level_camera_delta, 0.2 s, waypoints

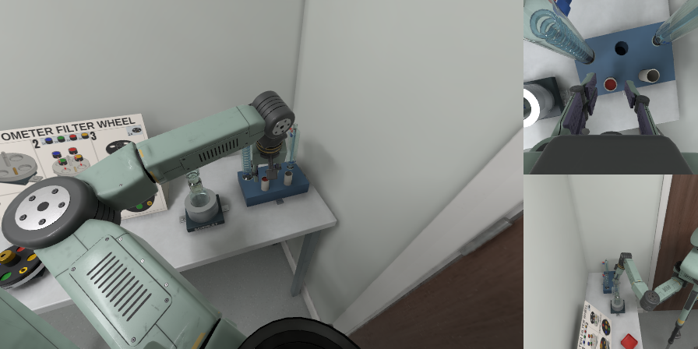R 12 427 466, -4 94 34, 100 0 10, 46. Camera 545, 0 68 73, 100 0 0

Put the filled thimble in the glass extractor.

R500519500500500500500
